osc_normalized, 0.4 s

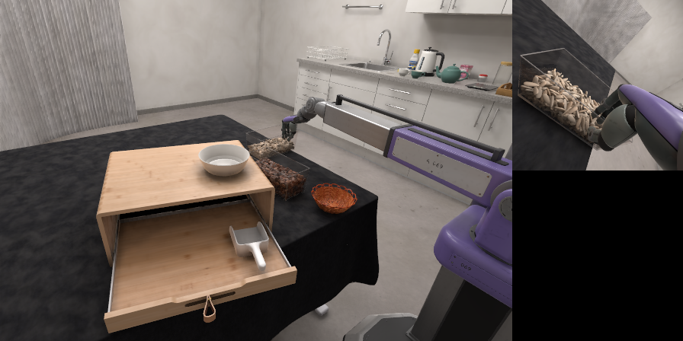R -41 -896 87, 1 -14 -99, 5 -99 14, 14, tips 15 32 122, 21 63 123, 4 59 123, -13 60 120, -28 62 108. Camera 849 60 594, -53 -70 -47, -81 58 4

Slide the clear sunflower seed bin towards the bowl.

[0.000, 0.001, 0.002, 0.000, -0.001, -0.007, 0.93, 0.001, 0.030, 0.000, 0.000, -0.010, -0.003, 0.000, -0.036, 0.000, 0.000, -0.040, 0.000, -0.001, -0.037, -0.006]
